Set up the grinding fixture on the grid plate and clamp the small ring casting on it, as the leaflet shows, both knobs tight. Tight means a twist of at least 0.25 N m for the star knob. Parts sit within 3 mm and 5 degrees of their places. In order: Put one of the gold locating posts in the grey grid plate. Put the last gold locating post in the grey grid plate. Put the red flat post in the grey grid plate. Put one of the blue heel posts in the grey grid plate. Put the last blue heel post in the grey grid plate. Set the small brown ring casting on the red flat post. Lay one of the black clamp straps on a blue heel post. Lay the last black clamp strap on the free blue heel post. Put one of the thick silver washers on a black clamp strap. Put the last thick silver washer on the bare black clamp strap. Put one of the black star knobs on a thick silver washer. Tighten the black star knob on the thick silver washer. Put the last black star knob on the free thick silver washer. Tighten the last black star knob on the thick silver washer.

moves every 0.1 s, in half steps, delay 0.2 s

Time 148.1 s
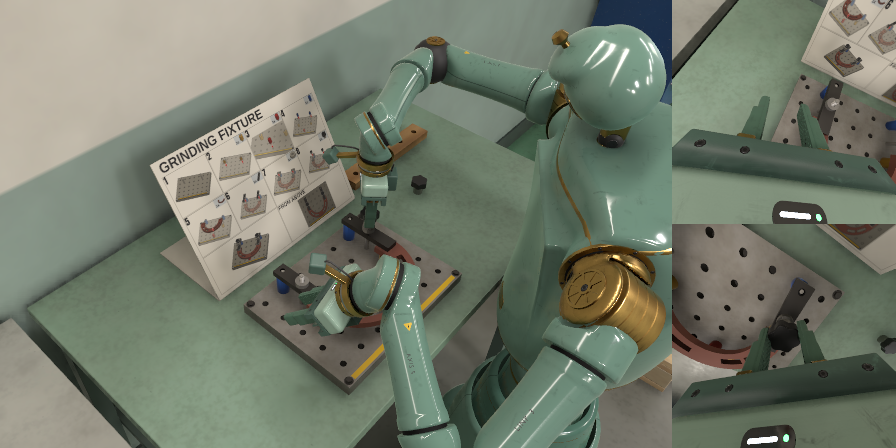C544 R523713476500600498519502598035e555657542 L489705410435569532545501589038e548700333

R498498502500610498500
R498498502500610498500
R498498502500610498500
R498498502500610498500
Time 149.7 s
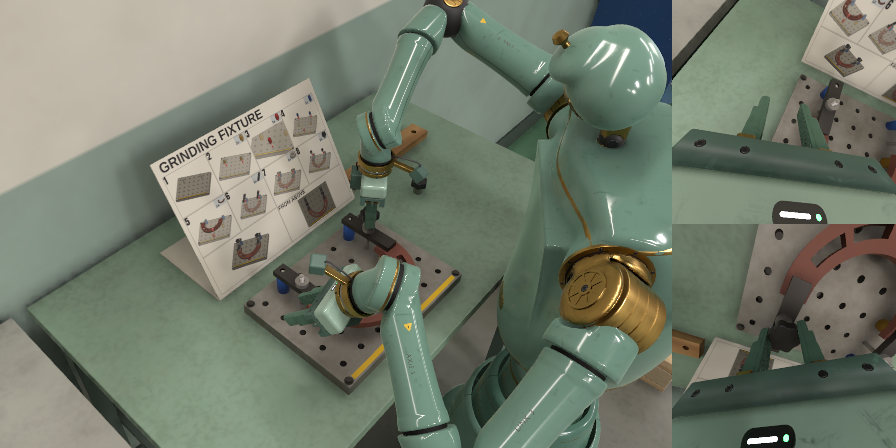C544 R524713476500600499471499404035e556627532 L489705410435569532545501589038e548700333

R496496503500610500500e505474483
R496496503500610500500
R496494503500610500500
R496494503500604500500
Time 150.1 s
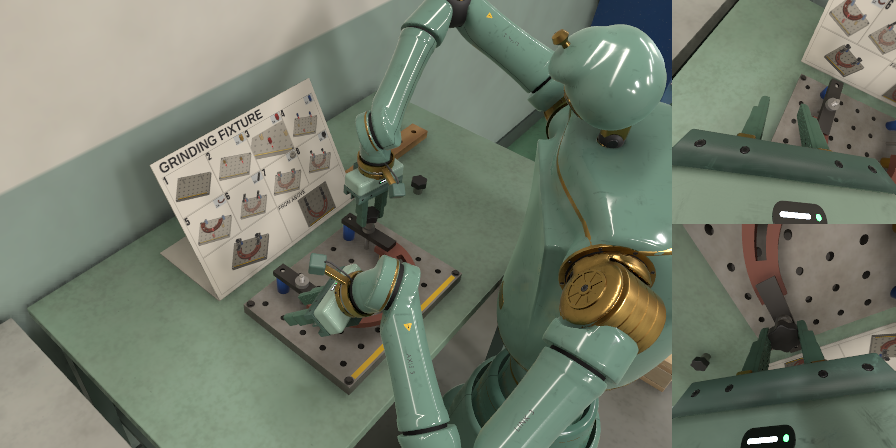C544 R524713476501600498411500455035e557620528 L489705410435569532545501589038e548700333

R497494505500566500500
R499494504500526500500
hold
hold
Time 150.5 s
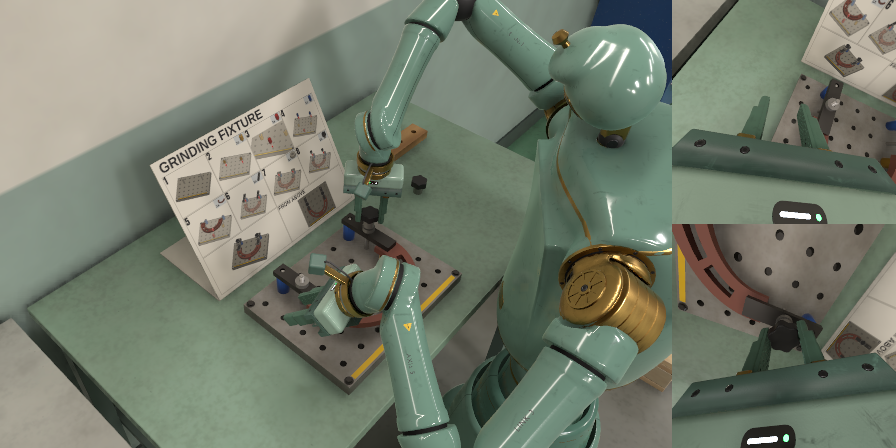C544 R524714475501600498401501512035e558615523 L489705410435569532545501589038e548700333

R498494502500500500515
hold
R500496502
hold
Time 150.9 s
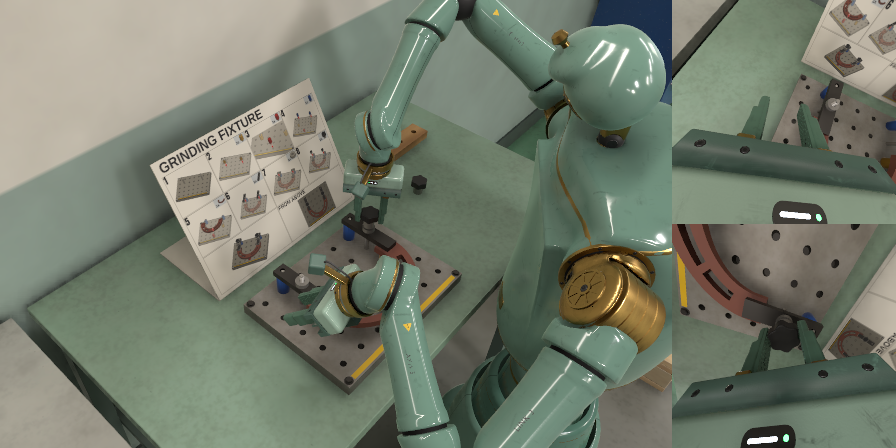C544 R524713476500600498401501513050e559615523 L489705410435569532545501589038e548700333

R502500500500492500500
R502500500500454500500
R502500500500412500500
R500500500500392500500
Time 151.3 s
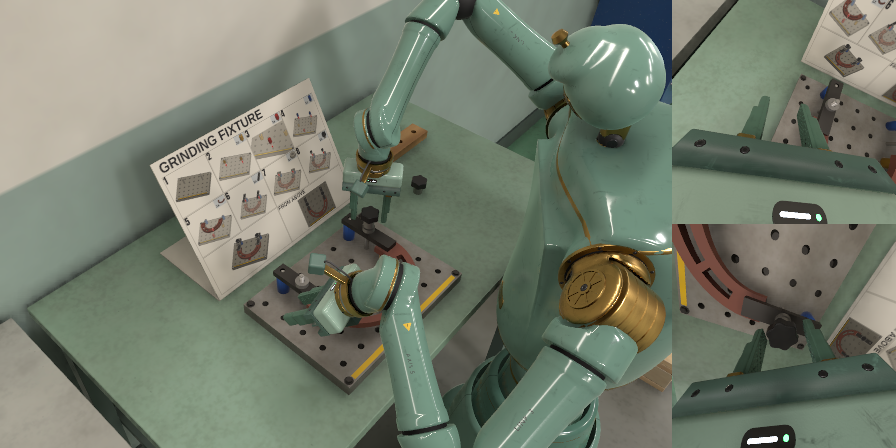C544 R524713476501600498400501507050e558617525 L489705410435569532545501589038e548700333

R500500500500388500500
R500500500500388500500
R502500500500388502500
R502500500498388502500
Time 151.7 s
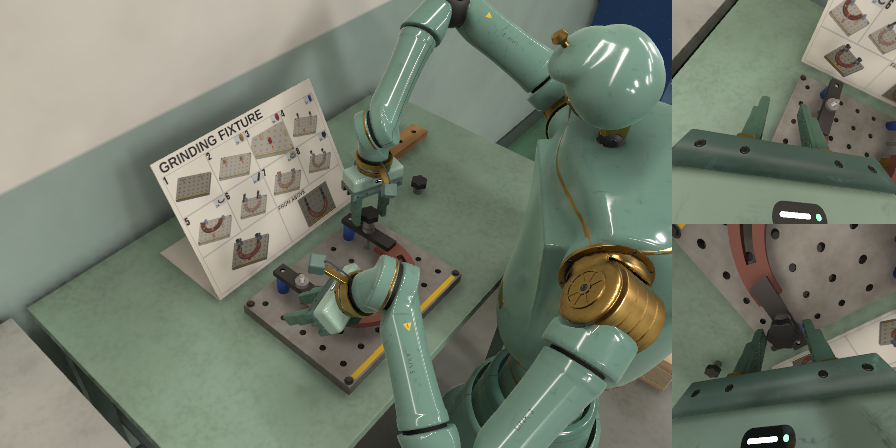C544 R523713476501600498425500434050e557626532 L489705410435569532545501589038e548700333

R500500500500388500500
R500500500500388500500
R500500500500388500500
R502500500500388500500
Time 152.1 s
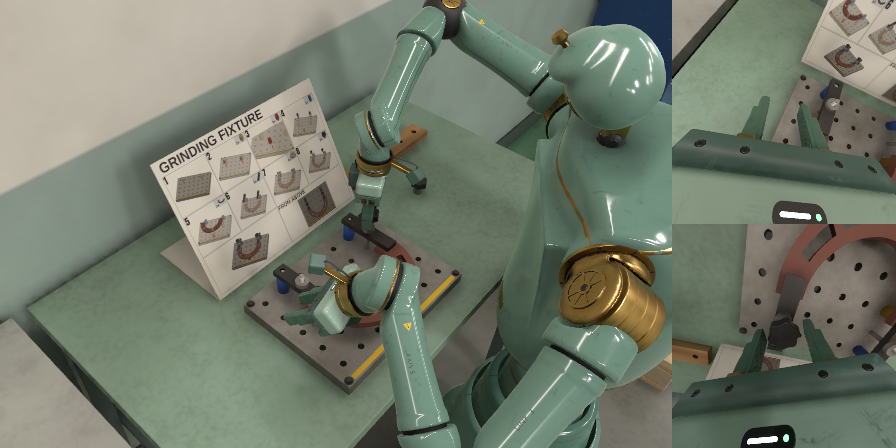C544 R523713476501600498499498400050e556634537 L489705410435569532545501589038e548700333

R502500500500388502500
R502500500500388502500
R502500500500388500500
R500498500500388500500
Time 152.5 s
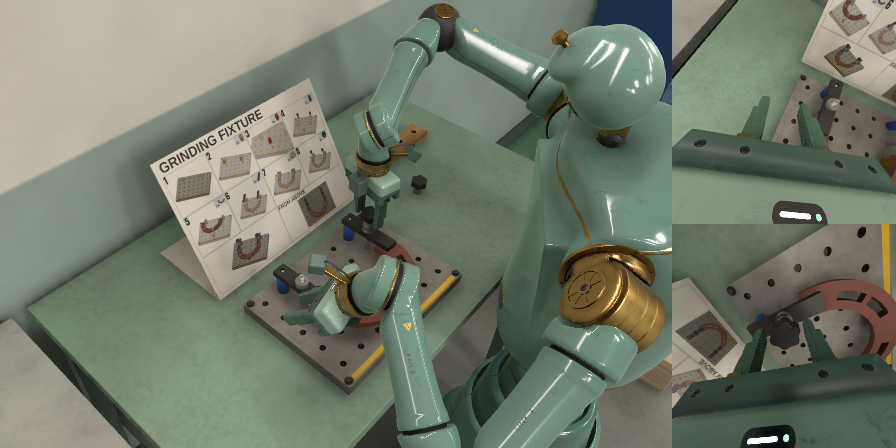C544 R523713476500600498574498433050e555643540 L489705410435569532545501589038e548700333

R500498500500388502500
R500500500498388502500
R502500500498388500500
R502500500500388500500
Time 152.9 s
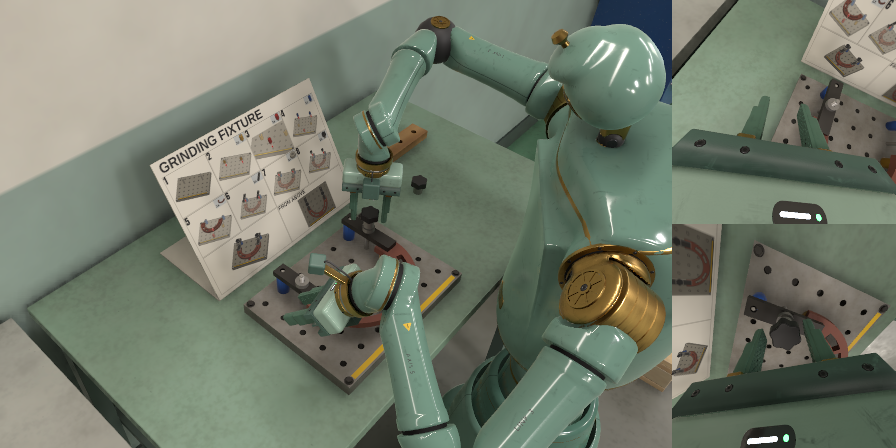C544 R523713476500600498600500510050e555650541 L489705410435569532545501589038e548700333

R500500500500388502500
R500500500500388502500
R502500500500388502500
R502500500498388502500
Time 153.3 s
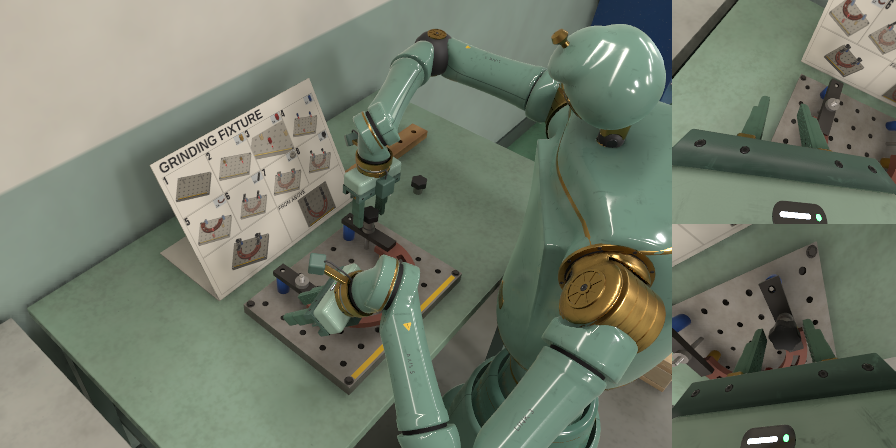C544 R523713476501600498559501581050e555658542 L489705410435569532545501589038e548700333

R502500500498388502500
R500500500500388502500
R500500500500388502500
R502500500500388500500
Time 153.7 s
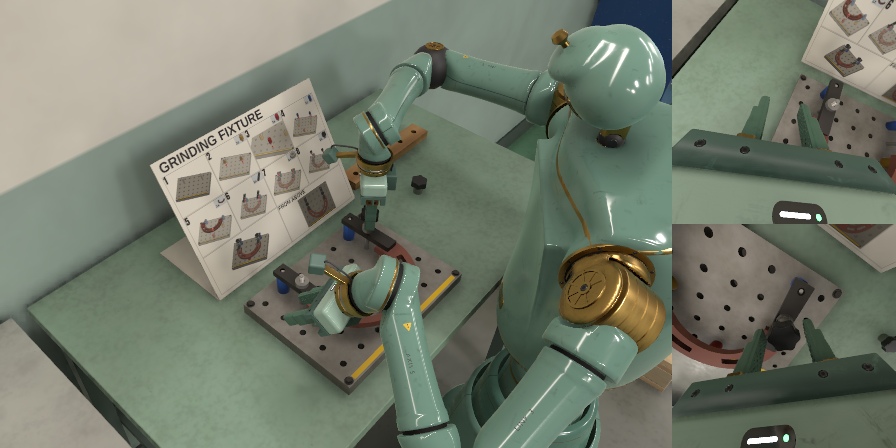C544 R523713476500600498480502598050e555665541 L489705410435569532545501589038e548700333

R502500500500388500500e500540492
R502498498500388502500
R500500498498396502500
R502500500500434500500
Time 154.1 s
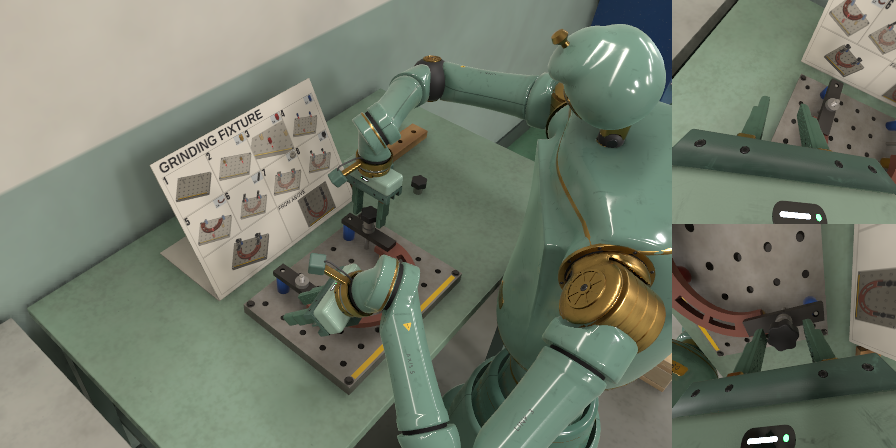C544 R523713476501600498414502550050e555673540 L489705410435569532545501589038e548701333

hold
R500498500
R500498500500500500460
R500498500500500500460
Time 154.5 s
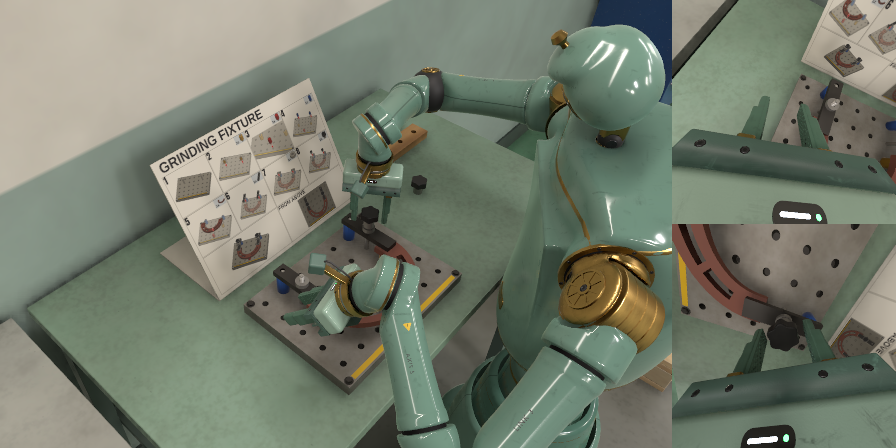C544 R523713476501600498401501513050e555675539 L489705410435569532545501589038e548700333

R502500500500502500460
R498500500500502502490
R498500500500500502490
R498500500500500502490
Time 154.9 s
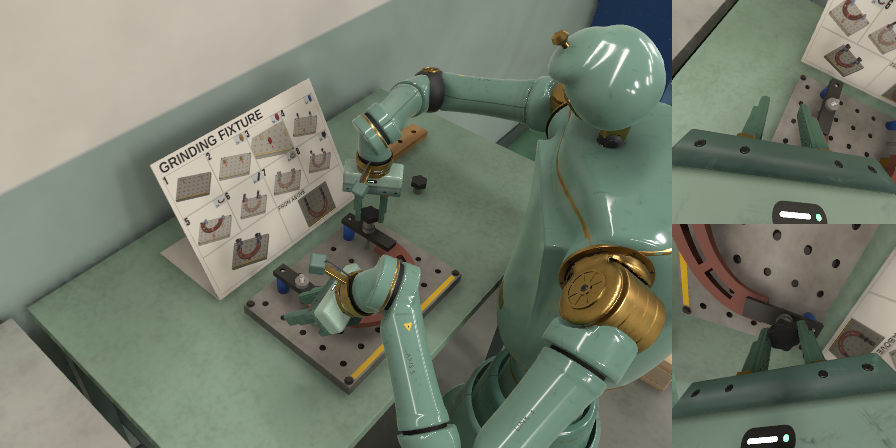C544 R524713476501600498401501513035e555675539 L489705410435569532545501589038e548700333

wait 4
R498500500500546500500
R498500500500592500500
R498500500500612500500e500468508
R498500500502614500500
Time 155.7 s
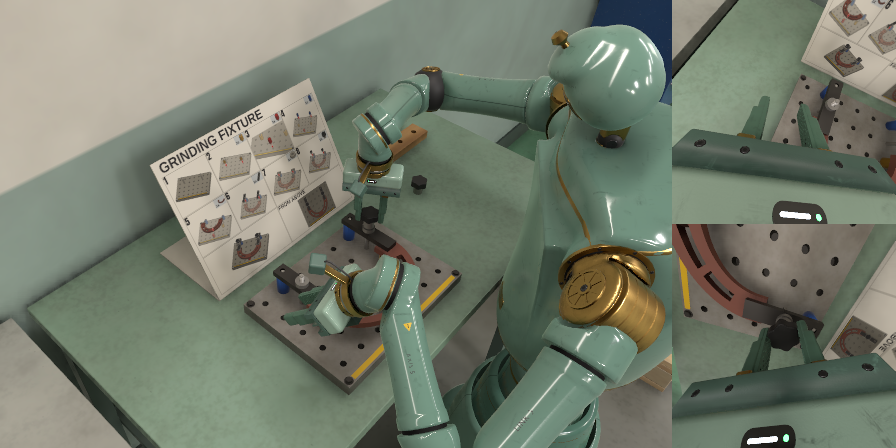C544 R524713476501600498406502534035e555672540 L489705410435569532545501589038e548701333

R498500500502612498500
R498500500502612498500
R498500500502612498500
R498500500500614498500
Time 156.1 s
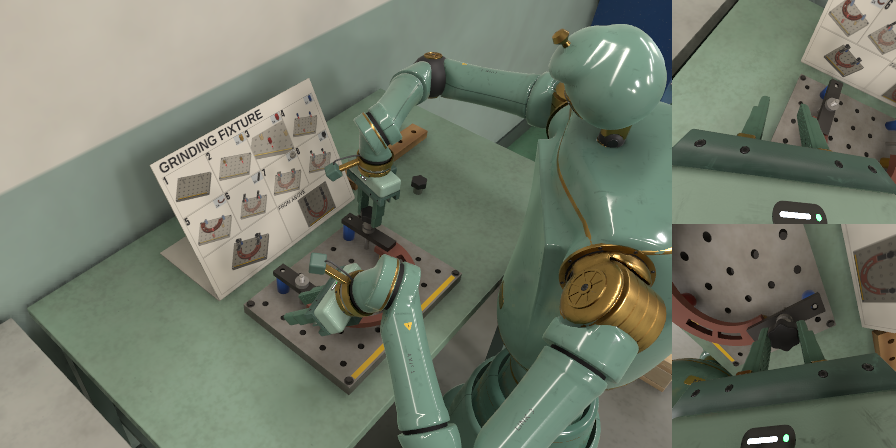C544 R524713476500600498462502592035e555665541 L489705410435569532545501589038e548700333

R498500498500614498500
R498500498500612498500
R498500498500612498500e500472500
R498500498500614498500
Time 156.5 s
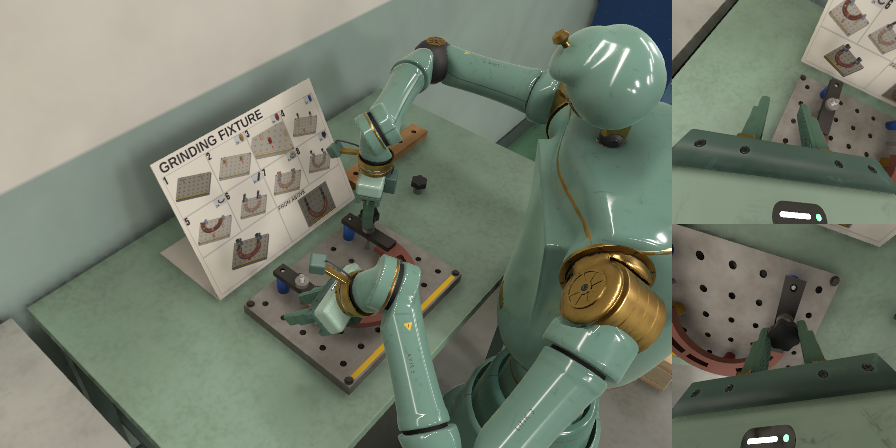C544 R524713476500600498542502591035e555657542 L489705410435569532545501589038e548700333

R498500498500614498500
R498500498498612498500
R498500498498612498500
R496500499498614498500
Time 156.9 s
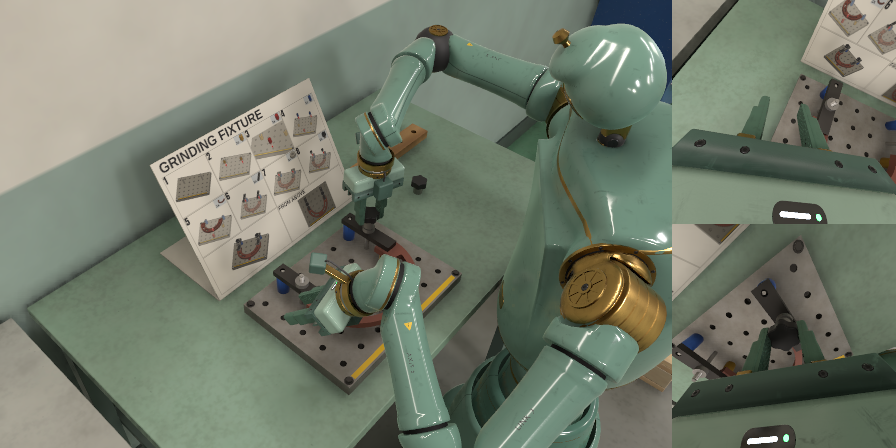C544 R524713476500600499595501530035e555650541 L489705410435569532545501589038e548700333

R496500499498614498500
R496500499500612498500
R496500501500612498500
R496500501498612498500
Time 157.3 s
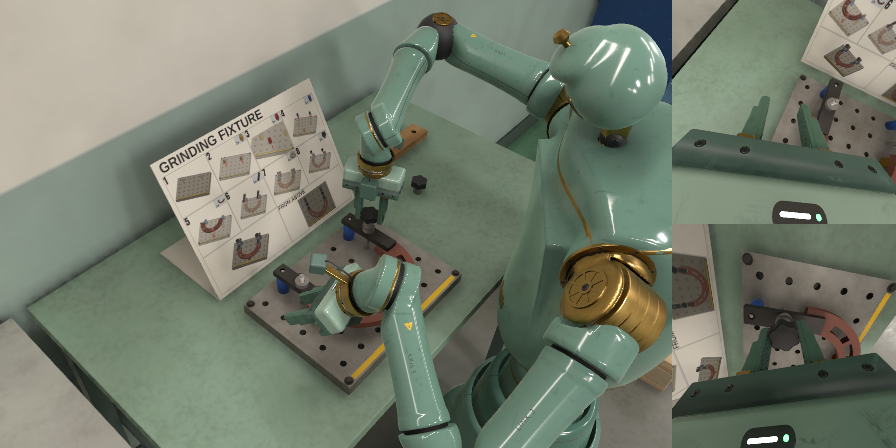C544 R524713476500600499587499450035e555642539 L489705410435569532545501589038e548700333

R496500501498614498500
R496500501498612498500
R496500501498612498500
R496500501498614498500
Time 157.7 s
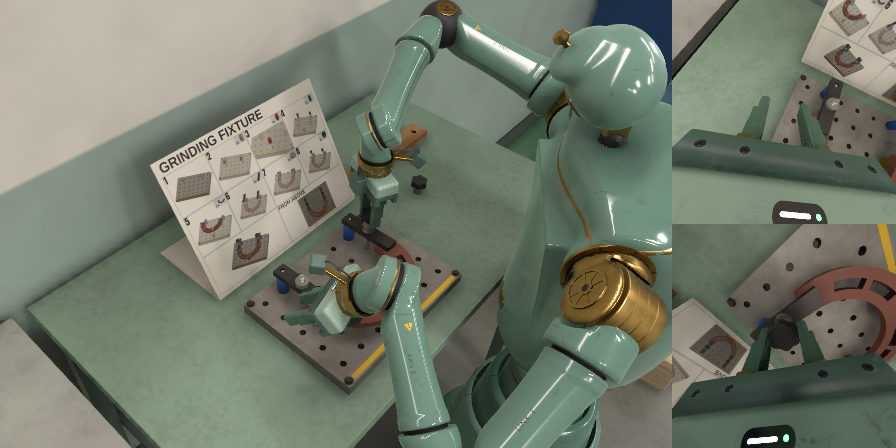C544 R524713476500600499522499402035e556634537 L489705410435569532545501589038e548700333

R496500501498614498500
R496500501498614498500
R496500501498612498500
R498500500500612498500
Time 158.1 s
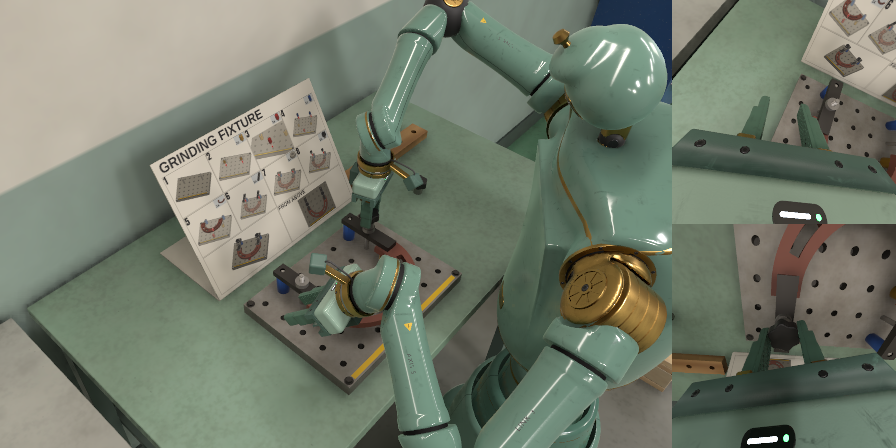C544 R524713476500600499443499418035e556626532 L489705410435569532545501589038e548700333

R498500500500614500500
R498500500500606500500
R498500500500566500500
R498500500500526500500
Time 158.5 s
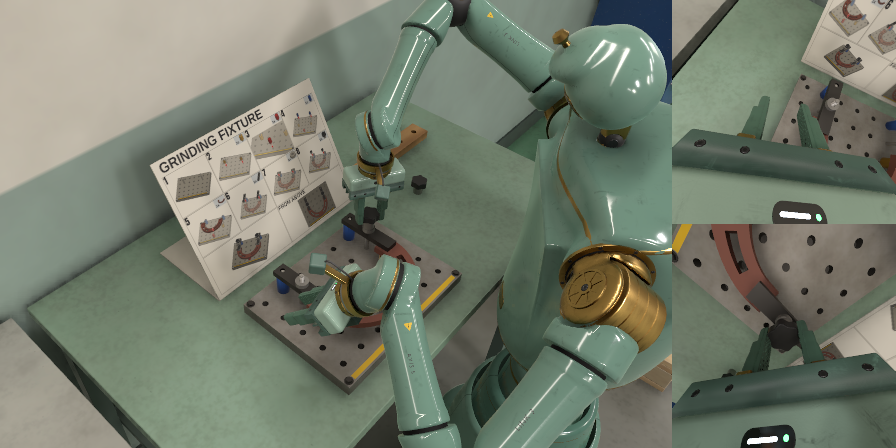C544 R524714476500600498401500486035e558618526 L489705410435569532545501589038e548700333

hold
hold
R498500500500500500515
hold
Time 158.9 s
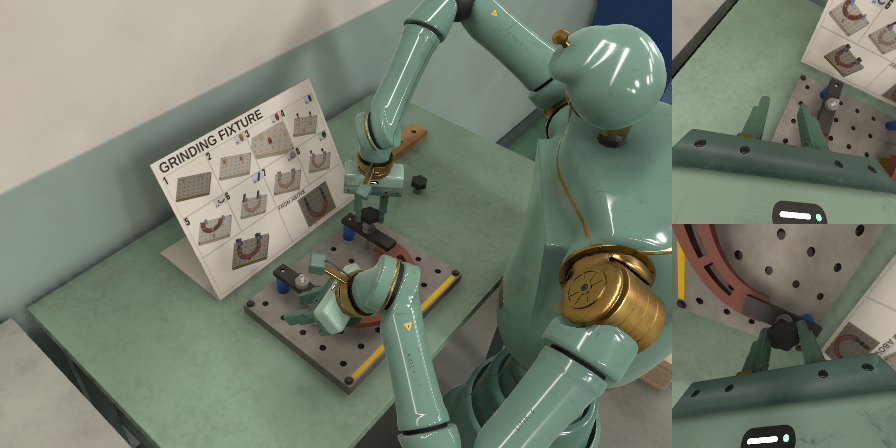C544 R524714476500600498400501506035e558617524 L489705410435569532545501589038e548700333

hold
hold
R502500502500492500500
R502500502500454500500
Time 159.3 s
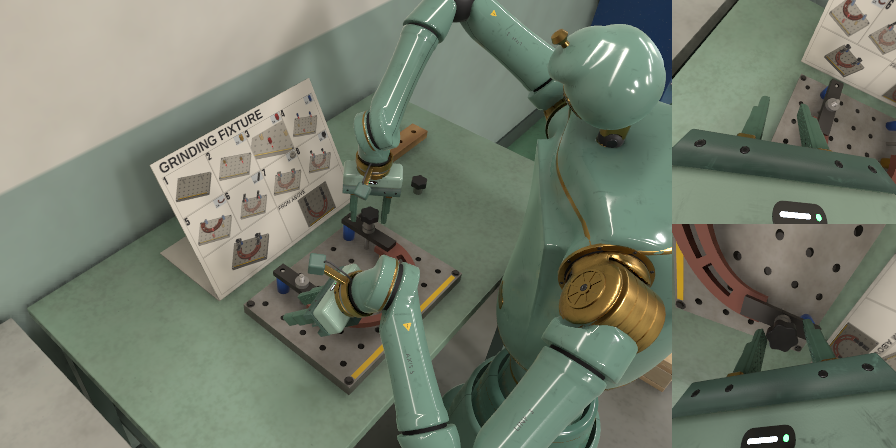C544 R523714476500600498400501506050e558617524 L489705410435569532545501589038e548700333

R500500500500412500500
R500498500500392500500
R500498500500388500500
R502500500500388500500
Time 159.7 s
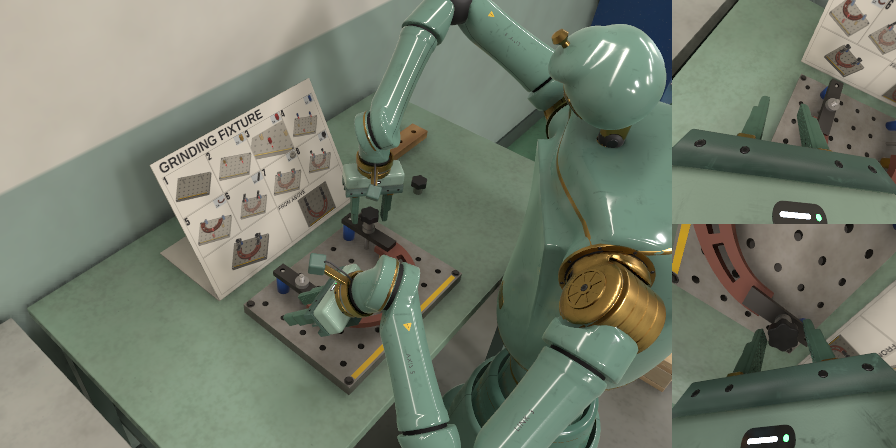C544 R523714476501600498407500463050e557623530 L489705410435569532545501589038e548700333

R502500500500388500500
R500500500500388502500
R500500500498388500500
R502500500500388500500
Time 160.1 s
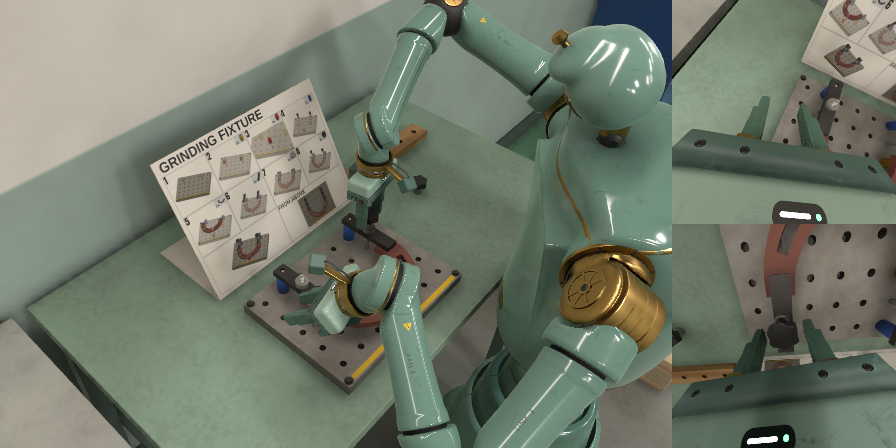C544 R523713476501600498465499406050e556632535 L489705410435569532545501589038e548700333

R502500500500388502500
R502498500500388502500
R500498500500388500500
R500500500500388500500
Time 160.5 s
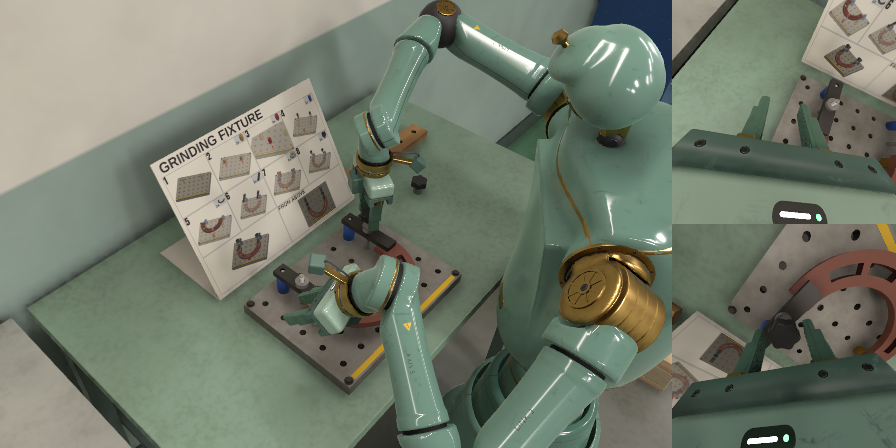C544 R524713476500600498547498412050e555640539 L489705410435569532545501589038e548700333

R500500500500390500500
R502500500500388502500
R502498500500388502500
R502498500500388500500
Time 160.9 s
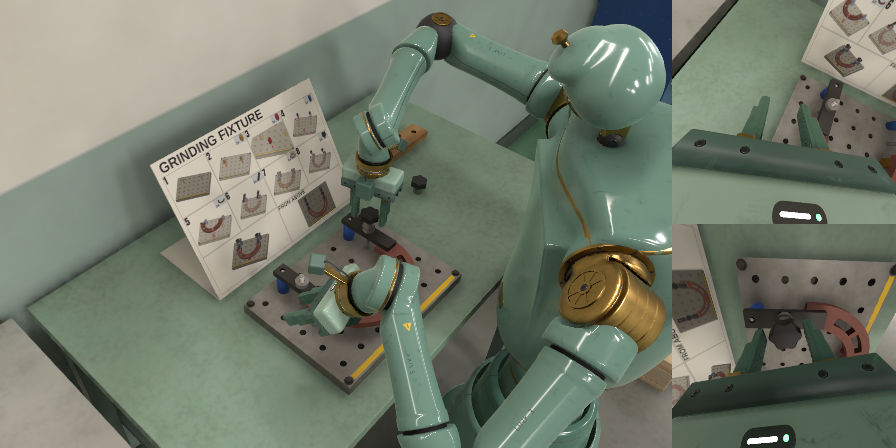C544 R523713476501600498597499475050e555648541 L489705410435569532545501589038e548700333

R500500500500388500500
R500500500498388502500
R502500500498388502500
R502500500500388502500
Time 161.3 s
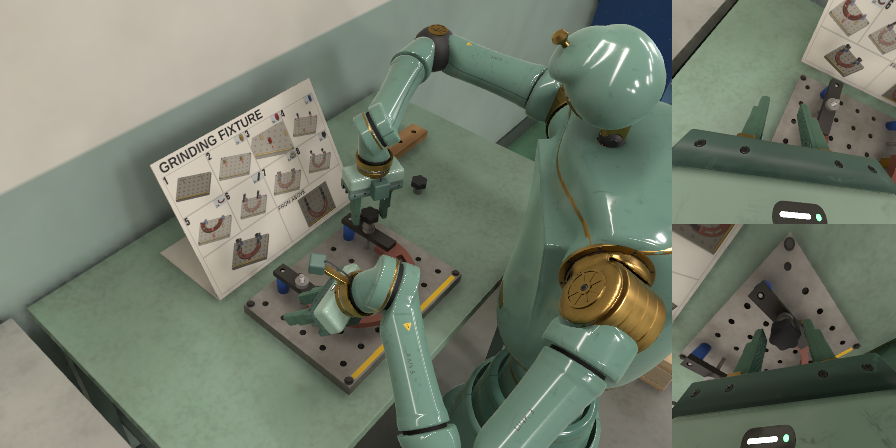C544 R523713476501600498583500555050e555655542 L489705410435569532545501589038e548700333

R502500498500388500500
R500500498500388500500
R500498500500388502500
R502498500498388502500
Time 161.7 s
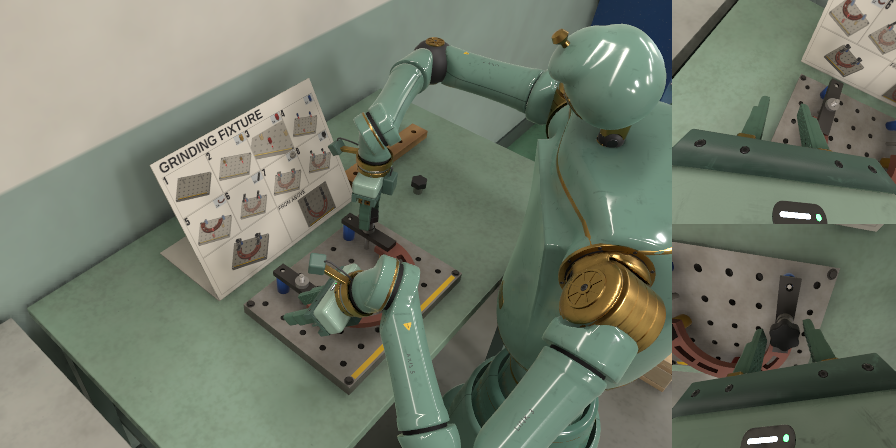C544 R523713476501600498515502599050e555662541 L489705410435569532545501589038e548700333

R502500500498388502500
R502500500500388502500
R500498500500388502500
R500498500500388500500e502540489
